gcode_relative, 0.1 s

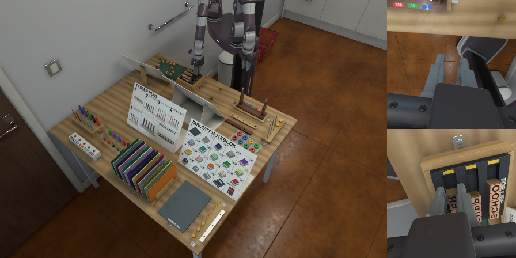R 358 138 92, 12 7 -99, 88 46 14, 19. L 138 431 269, -1 0 -100, 35 -94 -1, 23. Base. Camera 1013 1646 1420, -24 -59 -77, -91 41 -3

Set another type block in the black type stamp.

T1 G91 G1 X0.6 Y0.2 Z-1.1 A-0.7 B1.9 C0.0 S13.1
